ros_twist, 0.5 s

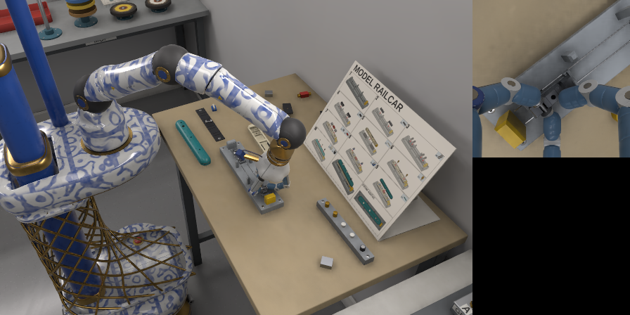R 410 -383 36, -13 32 -94, 90 43 2, 21, tips 0 -20 132, 14 8 131, -16 10 133. Base. Camera 9 -1176 950, 28 69 -67, 91 -41 -3

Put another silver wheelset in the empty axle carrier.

twist: {linear: {x: 0.001, y: -0.001, z: -0.015}, angular: {x: 0.00, y: -0.27, z: -0.02}}
gripper: {position: 0.018}
thumb: {thumb_x: 0.000, thumb_y: 0.000, thumb_z: 0.000}
index: {index_x: 0.000, index_y: 0.000, index_z: 0.000}
middle: {middle_x: 0.000, middle_y: 0.000, middle_z: 0.000}
cmd_vel: {linear: {x: 0.000, y: 0.000}, angular: {z: 0.000}}
